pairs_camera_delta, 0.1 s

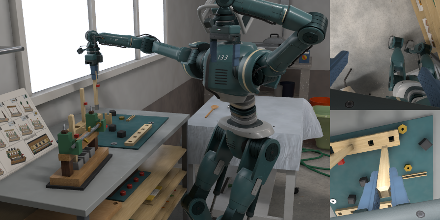R -366 -172 2039, 2 97 26, 24 -26 94, 15. L 205 -170 1353, 2 97 26, -50 -22 84, 110. Base. Camera 613, -2 -97 -26

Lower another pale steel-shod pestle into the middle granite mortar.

R: position x=+17 y=+5 z=-47 rotation rx=-0.1 ry=-2.9 rz=-0.8 grip=-8 | L: position x=+0 y=+0 z=+0
